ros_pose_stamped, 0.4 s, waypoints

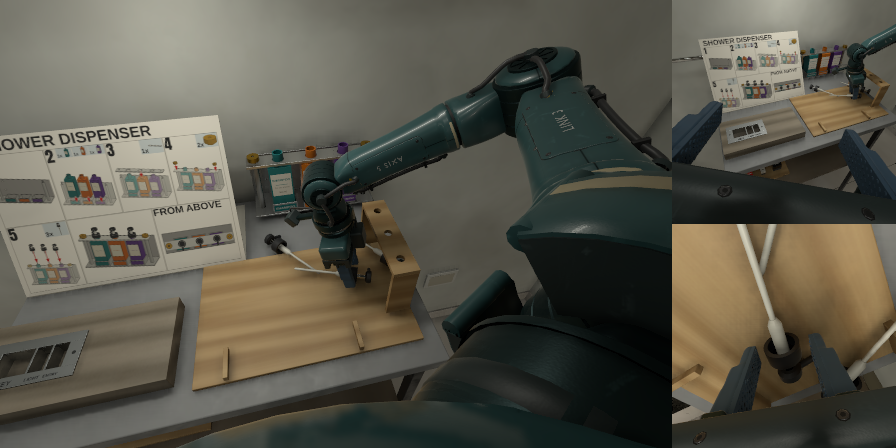R 369 -324 37, -19 -16 -97, 66 -75 -1, 46. L 262 330 405, 62 -72 -32, -79 -59 -18, 110. Base. Head -40 44. Camera 92 -53 536, 55 -46 -69, -64 -77 0
right_pose: {position: {x: 0.3685, y: -0.3239, z: 0.0374}, orientation: {x: 0.928, y: 0.351, z: -0.118, w: 0.041}}
right_gripper: {position: 0.0463}
left_pose: {position: {x: 0.2616, y: 0.3305, z: 0.4052}, orientation: {x: 0.703, y: -0.408, z: 0.550, w: 0.193}}
left_gripper: {position: 0.1100}
base: {forward: 0.0000, left: 0.0000, turn_left: 0.000}
head: {pan: -0.699, tilt: 0.766}

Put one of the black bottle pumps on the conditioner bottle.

right_pose: {position: {x: 0.3664, y: -0.3250, z: 0.0274}, orientation: {x: 0.928, y: 0.351, z: -0.117, w: 0.041}}
left_pose: {position: {x: 0.2612, y: 0.3302, z: 0.4054}, orientation: {x: 0.703, y: -0.408, z: 0.550, w: 0.193}}
base: {forward: 0.0002, left: 0.0000, turn_left: 0.000}
